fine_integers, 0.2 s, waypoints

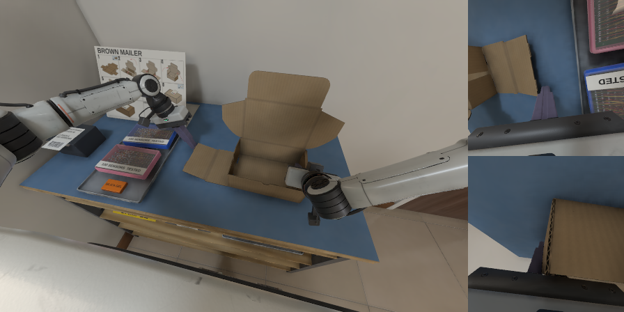R 510 -147 28, 77 -5 -64, 6 100 0, 13. L 545 273 17, 5 -34 -94, 5 94 -34, 0. Base. Head 12 50. Camera 145 16 478, 63 13 -77, 21 -98 0
51004,-14723,2766,645,22611,-344,1308,54540,27281,1677,551,30353,-5353,0,0,0,0,2097,8740

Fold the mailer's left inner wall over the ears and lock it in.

51071,-14793,2227,718,22398,-445,1308,54568,27299,1723,522,30340,-5312,0,-1,-3,2,2094,8735
